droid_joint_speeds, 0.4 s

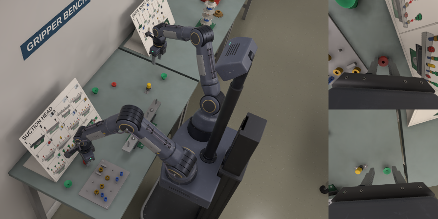R joints 4 29 -25 83 -8 62 -13, 480 -422 133, 0 -1 -100, -16 -99 1, 51. L joints -4 44 -24 91 -5 43 51, 505 300 15, 0 0 -100, 87 -50 0, 28. Torso joints 540. Base. Camera -67 1016 1571, 19 -60 -77, -90 -43 12

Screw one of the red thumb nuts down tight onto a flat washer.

[0.00, 0.00, 0.00, 0.00, 0.00, 0.00, 0.00, 0.54, -0.18, -0.13, -0.12, 0.08, 0.05, 0.09, 0.32, 1.00, 0.000, 0.000, 0.000, 0.000]
